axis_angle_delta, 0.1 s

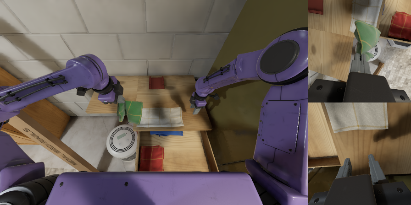R 481 -264 949, -8 -2 -100, 99 7 -8, 42. L 410 153 1150, 24 -14 -96, -97 0 -25, 2. Base. Head 0 54. Camera 123 0 1531, 58 0 -81, 0 -100 0

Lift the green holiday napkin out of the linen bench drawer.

right position: 1.4 1.1 -0.3; rotation: 0.19 0.00 0.98 2.5; gripper: 4.2
left position: 3.1 5.0 -0.5; rotation: 0.84 -0.48 0.24 4.1; gripper: 0.2
head: 0.0 -0.1
